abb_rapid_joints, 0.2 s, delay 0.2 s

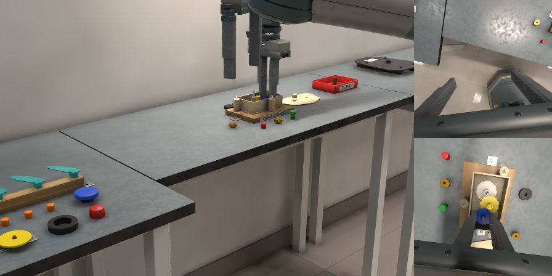R joints 91 31 -96 92 -90 85 -6, 654 -162 54, 0 -1 -100, 91 -40 1, 30. L joints 106 48 -88 108 104 -100 62, 559 259 229, 0 0 -100, 0 -100 0, 128. Torso joints 565. Camera 91 1384 491, 42 -85 -33, -90 -44 -1
T_ROB_R: MoveAbsJ [91.1,31.5,-95.7,91.6,-89.7,84.9,-6.1], vmax, fine, tool0;
T_ROB_R: g_MoveTo 30.1;
T_ROB_L: MoveAbsJ [105.7,47.7,-87.8,108.2,104.3,-99.7,61.9], vmax, fine, tool0;
T_ROB_L: g_MoveTo 128.0;
Set_torso [565.3];

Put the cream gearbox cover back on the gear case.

T_ROB_R: MoveAbsJ [94.0,32.9,-94.2,92.5,-87.3,87.8,-6.7], vmax, fine, tool0;
